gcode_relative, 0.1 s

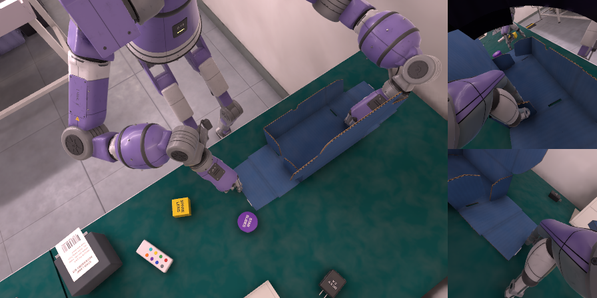R 437 -158 18, -12 6 -99, 97 23 -10, 63, tips 15 -7 124, 11 98 125, 6 43 74, -10 40 66. L 542 240 42, -11 0 -99, 6 100 -1, 0, tips 18 -42 122, 17 -53 123, 6 -45 63, -10 -43 56. Base. Camera 674 -244 830, -36 15 -92, 61 79 -10

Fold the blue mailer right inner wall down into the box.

T1 G91 G1 X-0.8 Y0.4 Z-1.0 A4.2 B-0.3 C-0.7 S64.8
T1 M100 (index) 1.0 1.1 0.1
